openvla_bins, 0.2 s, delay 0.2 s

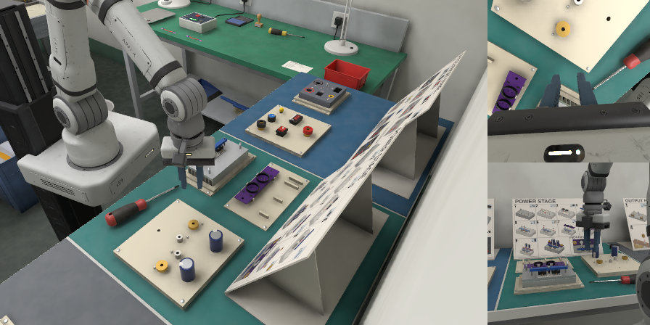R -121 48 827, -3 76 65, -100 0 -5, 26. Camera 671, 3 -76 -65

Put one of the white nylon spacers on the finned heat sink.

122 150 107 130 83 88 60
